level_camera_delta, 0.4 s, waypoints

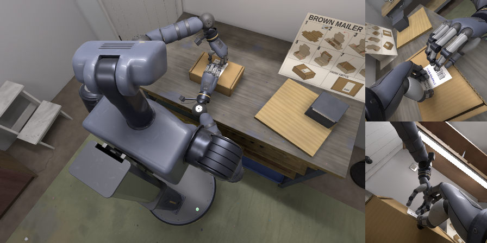R 59 806 656, 34 37 86, 13 -93 35, 46, tips 15 11 123, 21 72 125, 4 72 125, -13 72 122, -27 75 109. L 82 829 722, -20 98 4, -83 -19 53, 31, tips 15 -23 125, 21 -69 125, 4 -69 125, -13 -71 122, -27 -73 109. Base. Camera 1722, -10 90 42, 99 11 0

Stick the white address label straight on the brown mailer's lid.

R502499502500500500490t499511501i500500500m500499500r500500500l500500500 L499512501500500502511t500500500i500489502m500489504r500500500l500500500 B500500500
